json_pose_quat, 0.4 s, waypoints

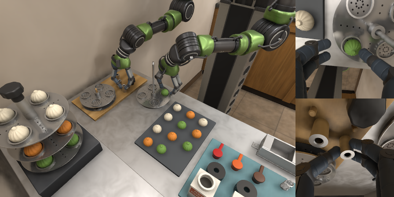R 573 -160 44, 21 28 -94, -67 74 7, 12, tips 0 -14 144, 12 15 146, -12 15 146. L 446 12 68, 0 0 -100, 21 -98 0, 44, tips 0 31 145, 12 -30 146, -12 -30 146. Base. Camera 876 417 575, -44 -57 -70, -77 64 -3
{"right": {"position": [0.573, -0.160, 0.044], "rotation": [0.150, -0.351, 0.920, 0.094], "gripper": 0.012, "thumb": [0.000, -0.014, 0.144], "index": [0.012, 0.015, 0.146], "middle": [-0.012, 0.015, 0.146]}, "left": {"position": [0.446, 0.012, 0.068], "rotation": [0.001, 0.995, 0.104, 0.001], "gripper": 0.044, "thumb": [0.000, 0.031, 0.145], "index": [0.012, -0.030, 0.146], "middle": [-0.012, -0.030, 0.146]}, "base": [0.000, 0.000, 0.000]}

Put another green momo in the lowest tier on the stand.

{"right": {"position": [0.574, -0.161, 0.073], "rotation": [0.149, -0.353, 0.919, 0.094], "gripper": 0.000, "thumb": [0.000, -0.001, 0.139], "index": [0.012, 0.004, 0.142], "middle": [-0.012, 0.003, 0.142]}, "left": {"position": [0.488, 0.112, 0.071], "rotation": [-0.002, 0.979, 0.205, 0.000], "gripper": 0.046, "thumb": [0.000, 0.032, 0.145], "index": [0.012, -0.031, 0.146], "middle": [-0.012, -0.031, 0.146]}, "base": [0.001, 0.000, 0.000]}
